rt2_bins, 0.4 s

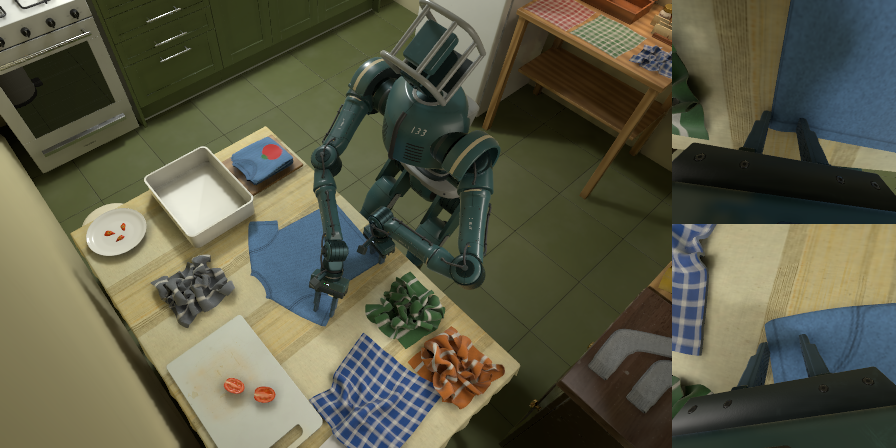R 567 191 778, 44 29 -85, 49 -87 -5, 42. L 306 140 774, -1 1 -100, -7 -100 -1, 37. Base. Camera 953 731 2180, -36 -45 -82, -79 61 1

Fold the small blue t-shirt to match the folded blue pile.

0 128 129 125 128 128 128 158 128 127 124 128 128 128 168 128 128 128
